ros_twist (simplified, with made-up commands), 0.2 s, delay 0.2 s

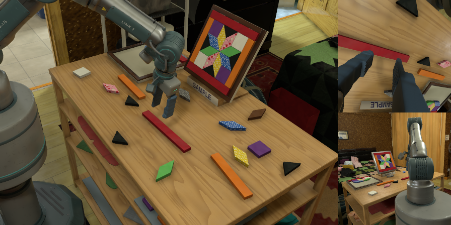R 389 -469 102, 5 26 -96, 13 95 27, 47. Base. Camera -348 -1160 840, 60 52 -61, 66 -75 2

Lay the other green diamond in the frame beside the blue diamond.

twist: {linear: {x: -0.187, y: -0.187, z: -0.065}, angular: {x: -0.04, y: 0.00, z: 0.83}}
gripper: {position: 0.047}
cmd_vel: {linear: {x: 0.000, y: 0.000}, angular: {z: 0.00}}
